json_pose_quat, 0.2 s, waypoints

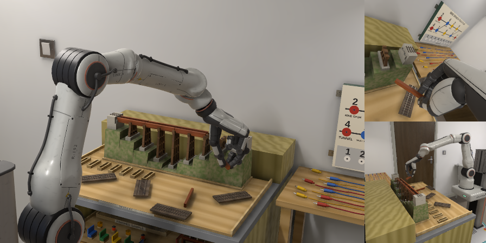R 661 -179 1006, 2 -1 -100, 67 -74 2, 3, tips 21 53 176, 34 77 178, 8 77 178, -15 61 80, -31 60 72. Base. Camera -714 -717 1597, 85 43 -30, 46 -89 3
{"arm": {"position": [0.661, -0.179, 1.006], "rotation": [0.008, 0.933, 0.360, 0.010], "gripper": 0.003, "thumb": [0.021, 0.053, 0.176], "index": [0.034, 0.077, 0.178], "middle": [0.008, 0.077, 0.178], "ring": [-0.015, 0.061, 0.080], "little": [-0.031, 0.060, 0.072]}, "base": [0.000, 0.000, 0.000]}

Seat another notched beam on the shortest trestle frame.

{"arm": {"position": [0.681, -0.171, 1.021], "rotation": [0.007, 0.902, 0.432, 0.015], "gripper": 0.000, "thumb": [0.023, 0.072, 0.170], "index": [0.032, 0.068, 0.175], "middle": [0.008, 0.069, 0.174], "ring": [-0.015, 0.062, 0.079]}}
